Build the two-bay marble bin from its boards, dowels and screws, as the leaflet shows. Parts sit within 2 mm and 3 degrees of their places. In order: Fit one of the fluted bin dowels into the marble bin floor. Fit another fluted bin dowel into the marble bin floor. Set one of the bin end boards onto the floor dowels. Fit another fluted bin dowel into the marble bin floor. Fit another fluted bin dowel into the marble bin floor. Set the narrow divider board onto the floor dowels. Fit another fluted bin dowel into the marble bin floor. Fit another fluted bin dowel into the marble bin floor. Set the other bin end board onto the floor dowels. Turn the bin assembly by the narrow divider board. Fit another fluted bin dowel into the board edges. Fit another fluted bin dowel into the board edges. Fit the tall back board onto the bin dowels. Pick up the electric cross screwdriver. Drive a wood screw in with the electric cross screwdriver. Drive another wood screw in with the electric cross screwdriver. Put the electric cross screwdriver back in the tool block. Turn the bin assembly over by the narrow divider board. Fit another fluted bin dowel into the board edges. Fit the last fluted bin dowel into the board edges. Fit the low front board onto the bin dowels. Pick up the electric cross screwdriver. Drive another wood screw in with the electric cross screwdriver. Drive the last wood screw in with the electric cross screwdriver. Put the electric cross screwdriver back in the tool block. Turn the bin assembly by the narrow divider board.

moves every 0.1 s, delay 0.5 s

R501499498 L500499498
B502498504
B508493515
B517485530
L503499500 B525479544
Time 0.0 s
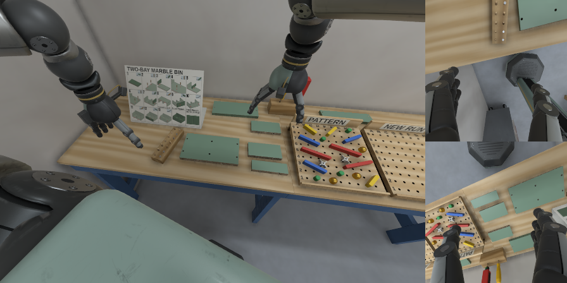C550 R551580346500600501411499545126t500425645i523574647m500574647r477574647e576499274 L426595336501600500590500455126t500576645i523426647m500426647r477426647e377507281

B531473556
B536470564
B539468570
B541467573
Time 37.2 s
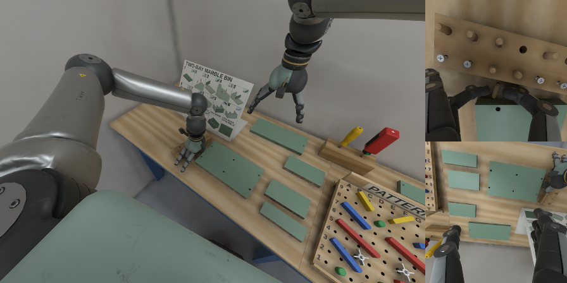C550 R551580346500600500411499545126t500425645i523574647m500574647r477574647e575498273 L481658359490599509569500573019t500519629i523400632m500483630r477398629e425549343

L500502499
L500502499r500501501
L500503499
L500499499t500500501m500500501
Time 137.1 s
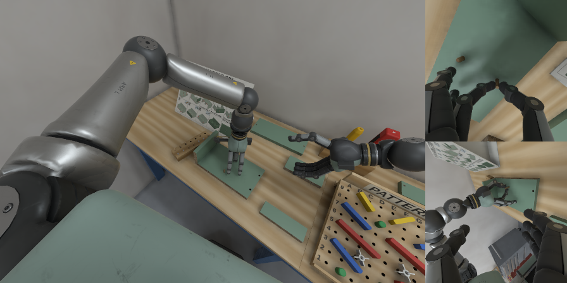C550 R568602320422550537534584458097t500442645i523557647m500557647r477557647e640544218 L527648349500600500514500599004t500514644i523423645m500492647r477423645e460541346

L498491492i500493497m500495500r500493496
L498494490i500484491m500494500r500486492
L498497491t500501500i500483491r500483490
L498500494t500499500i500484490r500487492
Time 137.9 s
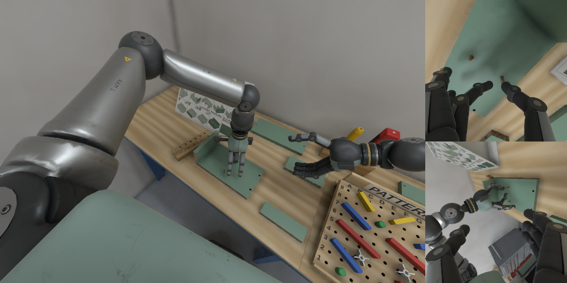C550 R568602320422550537534584458097t500442645i523557647m500557647r477557647e640544218 L526644345500600500513500599016t500519645i523410639m500485647r477412639e459538345

L499506499i500496496
L499507499t500500501
L499509499
L499509498
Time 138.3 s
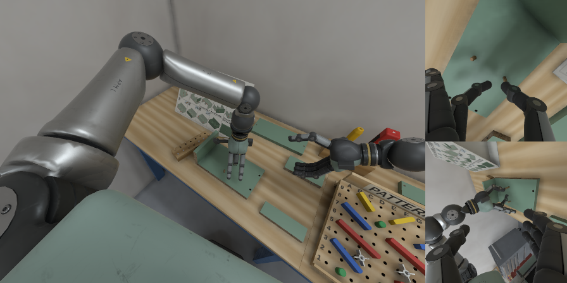C550 R568602320422550537534584458097t500442645i523557647m500557647r477557647e640544218 L526645344500600500513500599016t500518645i523402633m500484647r477400631e459539345

L499510498
L499511498t500502502
L499512498
Li500496496
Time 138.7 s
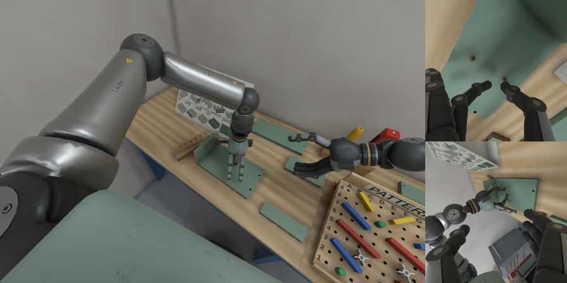C550 R568602320422550537534584458097t500442645i523557647m500557647r477557647e640544219 L526646345501600501513499599015t500516644i523402633m500484647r477398629e460540346

L498511496t500504503
Lt500505503
Lt500506503
R500499498499501500500t500503500i500498500m500499500r500498500 L498510496i500496496
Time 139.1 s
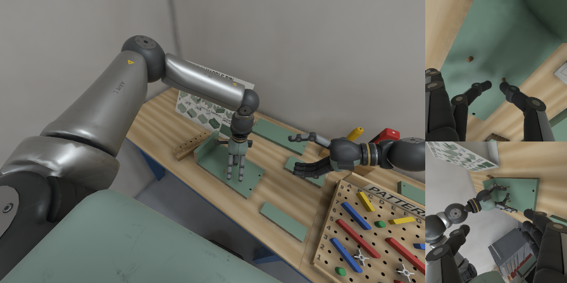C550 R569602320422550537534584458097t500442645i523557647m500557647r477557647e640544219 L527647346501600502513498599013t500515644i523402633m500484647r477398629e460541346

R504497489494503498500t500506500i500495500m500495500r500495500 L498503497t500507504
R507495480487506496500t500509500i500491500m500492500r500492500 L499493497
R501499472481511495500t500510500i500490500m500489500r500490500 L499480498t500506503i500494494
R493505467478514494500i500496500m500496500r500496500 L499470499t500501501
R487509468477515492500t500496500 L498474498t500498499
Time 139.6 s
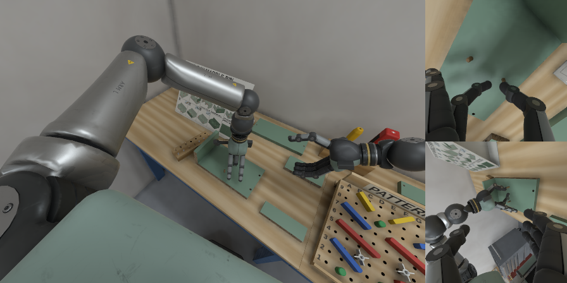C550 R569602320422550537534584458097t500442645i523557647m500557647r477556647e640544219 L527647345501600502513498599014t500516644i523402633m500484647r477398629e460541346

R486511473477517491500t500497500i500498500m500499500r500498500 L498485499t500496498i500496496
R486513477477518491500t500500499i500497500m500497500r500497500 L498494501t500497498e501495499
R487515480478519491500t500505500 L499498501e503496499
R489517483480520491500t500512500i500494500m500494500r500494500
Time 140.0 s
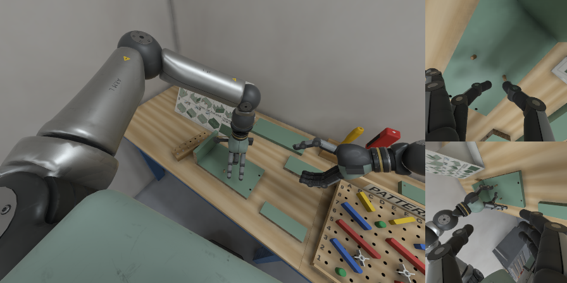C550 R569603309431564534530568433079t500451645i523548647m500547647r477548647e640541211 L526640344500600500513500599020t500521647i523402633m500484647r477398629e458536345

R490519484482521490500t500526497i500487499m500487499r500487499e492484531
R490521486483522490500t500501500i500501500m500500499r500501500 Li500496496
R491523488484522489500i500503500m500503500r500504500
R492525491485523488500
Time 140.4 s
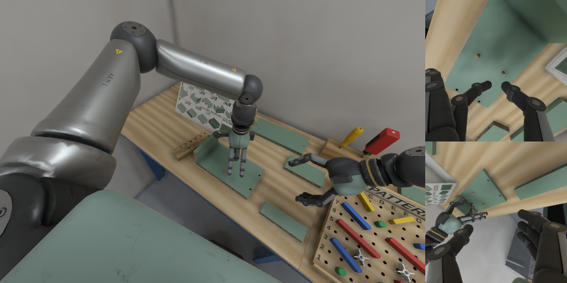C550 R564609298447581525515538409078t500450645i523546647m500546647r477546647e639537216 L526636344500600500513500599016t500518645i523402633m500484647r477398629e458534345

R494528493486524488500i500503500r500503500
R495530494488524487500 Li500496496
R495532494489524487500m500501500
R495535495491523487500e467507552 Li500494494
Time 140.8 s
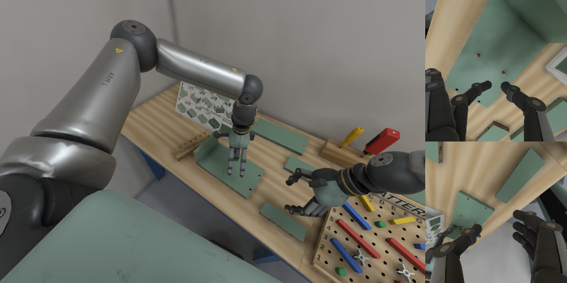C550 R561617293464592518490515402059t500463644i523540646m500540646r477540646e636532226 L526636344500600500513500599016t500518645i523402633m500484647r477398629e458533345

R496535497494520488500
R498528498496512493500
R499520498498505497500 Li500496496
R501510499
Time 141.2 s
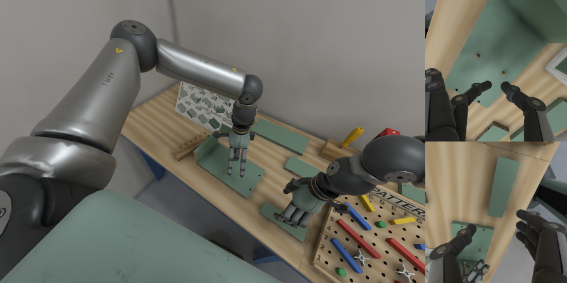C550 R559632290488599506454500411073t500454645i523545647m500544647r477545647e625531253 L526636344500600500513500599016t500518645i523402633m500484647r477398629e458533345

Li500496496
Li500496496
Li500496496
hold
